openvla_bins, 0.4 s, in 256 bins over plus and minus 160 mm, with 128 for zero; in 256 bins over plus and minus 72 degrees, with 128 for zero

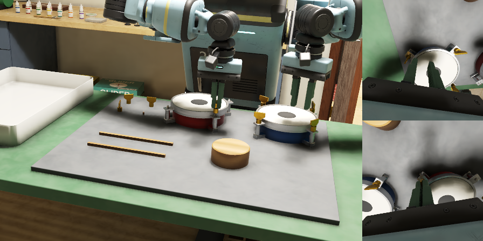R 95 -47 1190, -6 92 38, -99 -10 10, 3. L 305 -45 1130, -5 92 38, -82 -25 51, 24. Base. Camera 489, 5 -93 -37

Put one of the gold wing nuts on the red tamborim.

128 135 131 127 139 133 0 128 128 128 128 128 128 57 128 128 128
